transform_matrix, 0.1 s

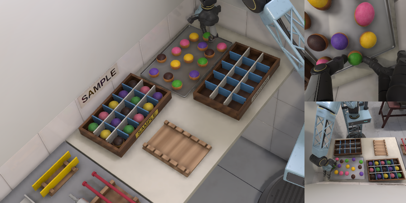R 744 -372 37, 6 -5 -100, 79 -61 7, 41, tips 0 -34 176, 30 120 161, 0 31 178, -30 117 163. Base. Camera 39 1065 1508, 39 -51 -77, -87 -48 -13
matrix: 0.612 0.789 0.058 0.744 0.791 -0.610 -0.046 -0.372 -0.001 0.074 -0.997 0.037; gripper: 0.041; thumb: 0.000 -0.034 0.176; index: 0.030 0.120 0.161; middle: 0.000 0.031 0.178; ring: -0.030 0.117 0.163
base: 0.000 0.000 0.000

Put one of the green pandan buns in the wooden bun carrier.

matrix: 0.612 0.789 0.059 0.744 0.791 -0.610 -0.046 -0.372 -0.001 0.075 -0.997 0.057; gripper: 0.026; thumb: 0.000 -0.030 0.175; index: 0.030 0.114 0.165; middle: 0.000 0.026 0.176; ring: -0.030 0.118 0.162
